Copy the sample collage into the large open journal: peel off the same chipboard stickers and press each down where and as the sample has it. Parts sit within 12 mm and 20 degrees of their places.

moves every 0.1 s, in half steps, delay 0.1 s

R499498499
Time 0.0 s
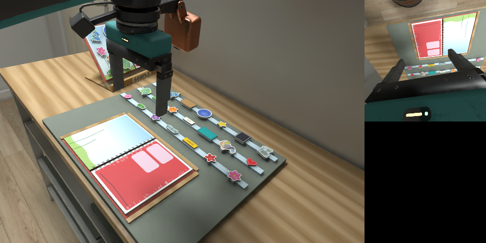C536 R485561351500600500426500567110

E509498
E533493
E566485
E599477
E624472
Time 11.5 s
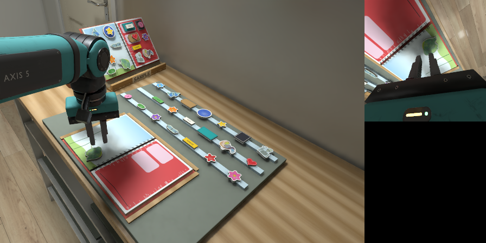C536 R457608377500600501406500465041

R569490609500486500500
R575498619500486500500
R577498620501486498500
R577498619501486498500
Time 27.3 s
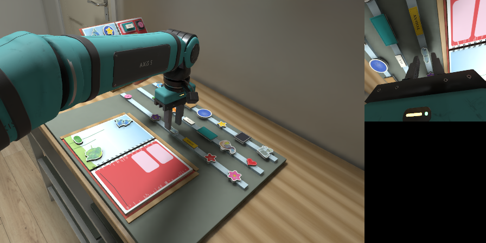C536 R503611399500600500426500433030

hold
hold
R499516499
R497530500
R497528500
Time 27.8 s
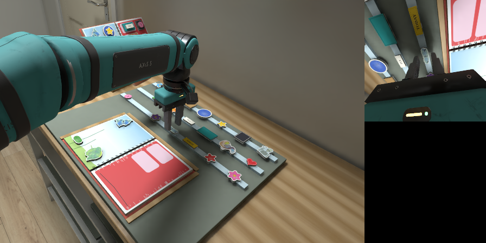C536 R502613399500600500426500433030

R499512499501500501470
hold
hold
hold
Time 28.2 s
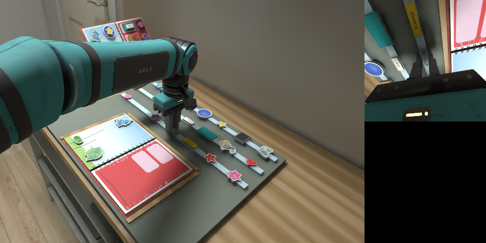C536 R502616400500600500426500433016

R500496497
R500488497
R498476496
R491466492
R478460488
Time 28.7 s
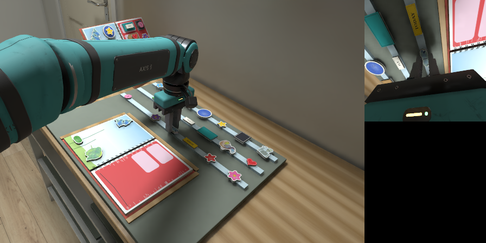C536 R502613399500600500426500433016

R454464477
R429472465
R404482451
R387490443
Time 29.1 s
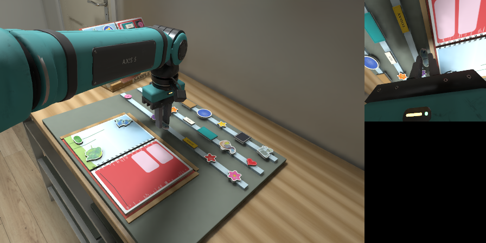C536 R490608394500600500426500433016

R384502441
R392510446
R417514458
R443514470
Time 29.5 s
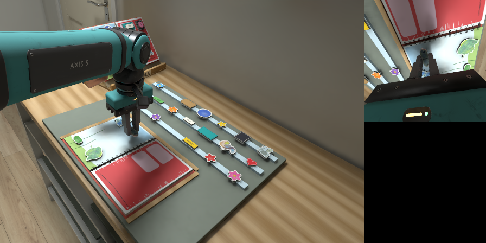C536 R471609384500600500426501433016

R469508483
R488502492
hold
hold
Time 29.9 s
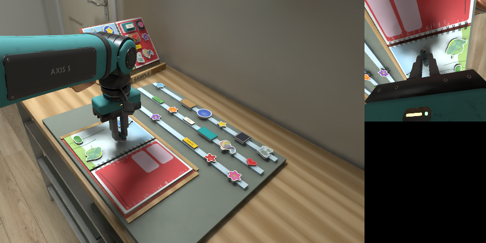C536 R467611383500600500426500433016

R500512497
R498524496
R498524496499500499500
R500512497499500499510
R500504497500500500507
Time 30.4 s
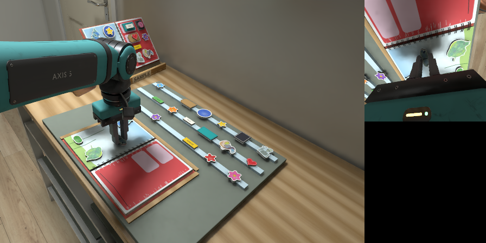C536 R467615382500600500426500433017

hold
R500486497
R500472500503500500500
R503474511511500499500
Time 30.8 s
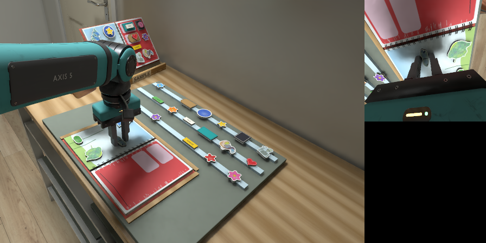C536 R467614382500600500426500433023

R505486521520500499477
R503500520517500500500
R501504510
R500506500
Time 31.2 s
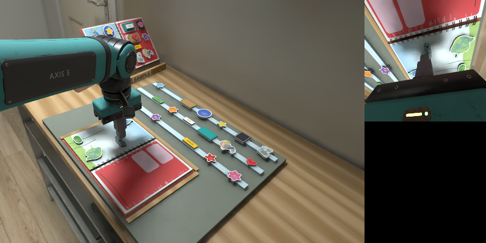C536 R467612386500600509426506433000

R500506497
R500506497
R500504497
R500504497
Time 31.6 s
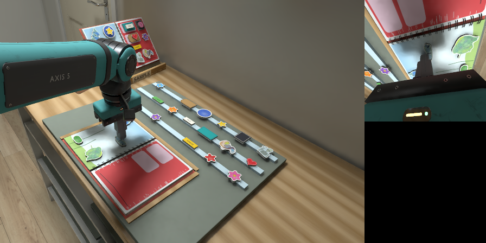C536 R467614386500600509426506433000

R500506497
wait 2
R500488497
R500474497
R509466495490500501500
R521470497482500500540
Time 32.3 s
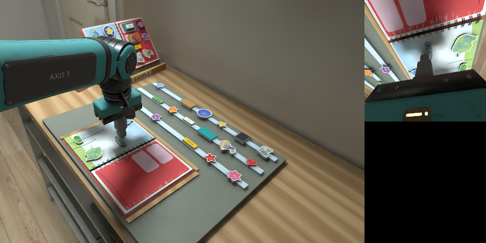C536 R467610386500600508426505433000

R549478503482500501540
R576480511492500500536
R603484516497500500500
R619490521
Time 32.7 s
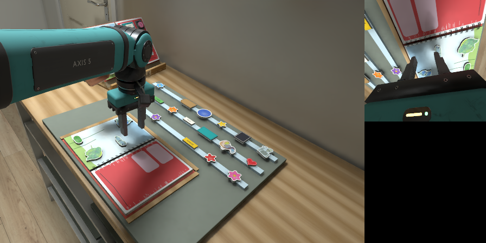C536 R477607387500600500426500433044

R629496525500498500500
R632498524
R633498524
R631500524
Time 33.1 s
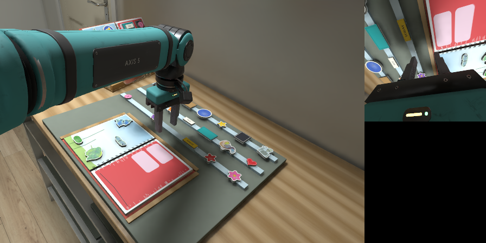C536 R504607393499600500426499432044

R625506521500498497500
R614514519
R590520515
R561520511
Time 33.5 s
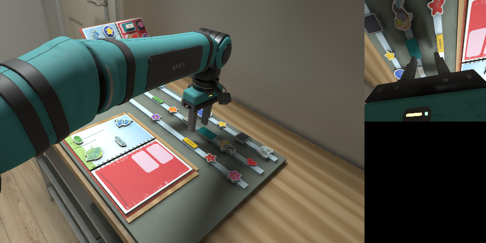C536 R523609396500600500427500432044

R531514505
hold
hold
hold
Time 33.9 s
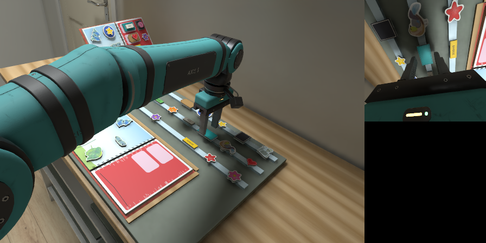C536 R529611397500600500427500432044

hold
hold
R499498499
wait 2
R497514500
R497528500
R497526500
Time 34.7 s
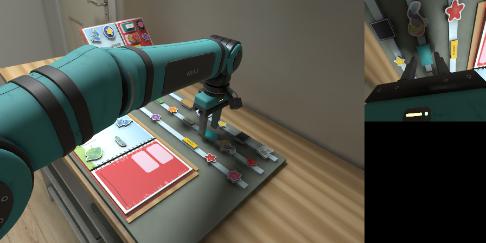C536 R529614398500600500427500432044

R499510499501500501460
R499498499501500501460
R500496497500500500466
hold
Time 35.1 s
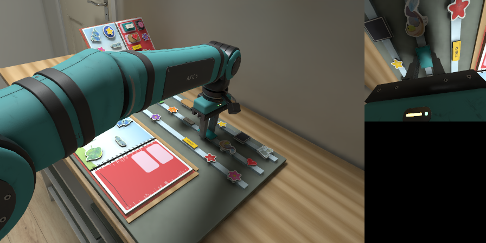C536 R529616398500600500427500432031

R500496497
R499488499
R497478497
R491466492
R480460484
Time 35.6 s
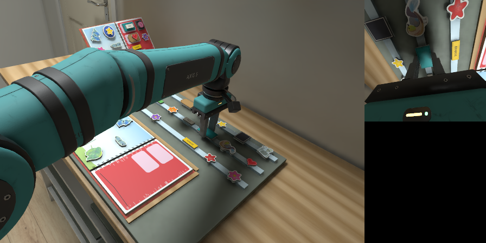C536 R529614398500600500427500432031

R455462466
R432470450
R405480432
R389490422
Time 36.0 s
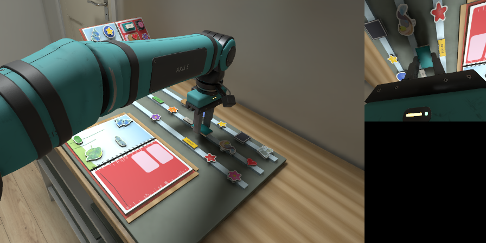C536 R520608391500600500427500432032

R386502420
R396510427
R420516443
R444516460
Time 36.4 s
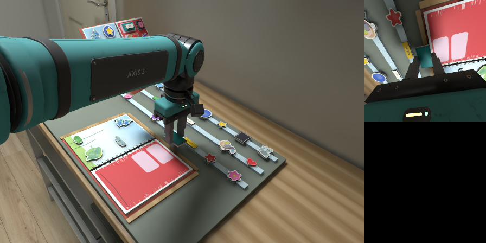C536 R500609378501600500427500432031

R469510477
hold
hold
hold
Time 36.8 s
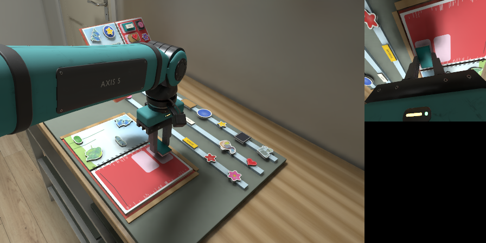C536 R494611374500600500427500432031

R501512499
R503524497501502501500
R503524497
R500512497501500501510
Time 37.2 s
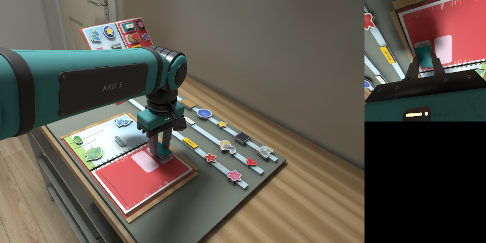C536 R495614374499600500426500432031

R499502499501500499507
hold
R500486497
R500474500
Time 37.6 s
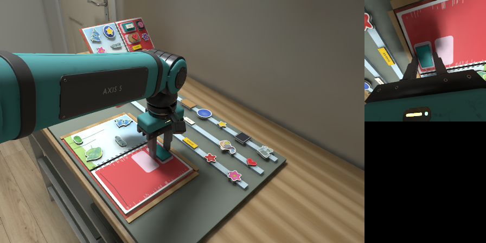C536 R495614374500600500426500432038

R502474510511500500500
R502486521520500499462
R502496516517500500500
R500502508
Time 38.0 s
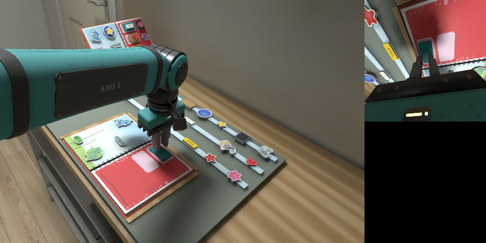C536 R495612377500600509426506433000

R499504501503500500500
R500504500
R500504497
R500504497
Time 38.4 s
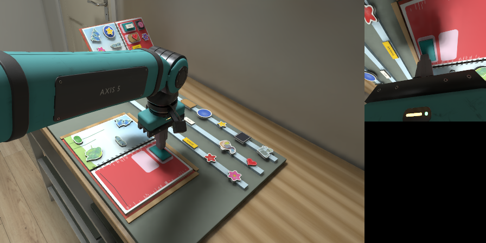C536 R495613377500600510426507433000

R500504497
R499504498
R499504498
R499506498
hold
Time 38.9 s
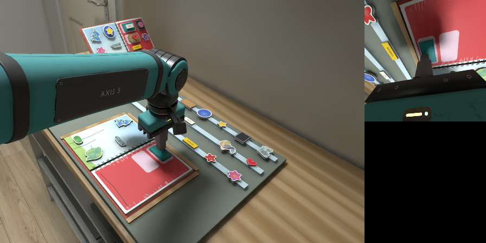C536 R495614377500600510426507433000

hold
R499488498
R500472497
R507466496490500501500
R521470497482500500540
R549478510482500500540
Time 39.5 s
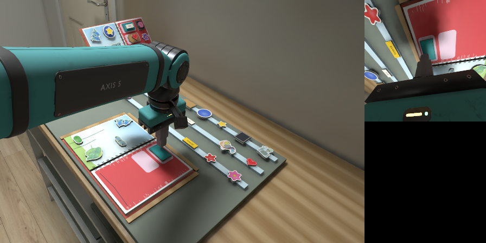C536 R496609377500600507426504433002

R573480521490500501540
R600484529497500500520
R619492534
R627498537
